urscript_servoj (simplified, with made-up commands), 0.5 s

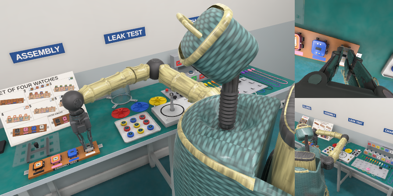R joints 98 22 92 105 99 93 -66, 650 90 829, 0 -1 -100, -50 -87 1, 16. Torso joints 414. Base. Camera -85 486 1459, 56 -67 -49, -80 -59 -11
servoj([1.7164, 0.3786, 1.5974, 1.8353, 1.7213, 1.6232, -1.1558])
rq_move(219)
set_torso([0.414])
set_base([0.000, 0.000, 0.0000])

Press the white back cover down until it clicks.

servoj([1.7033, 0.3796, 1.5833, 1.8383, 1.7057, 1.6084, -1.1564])
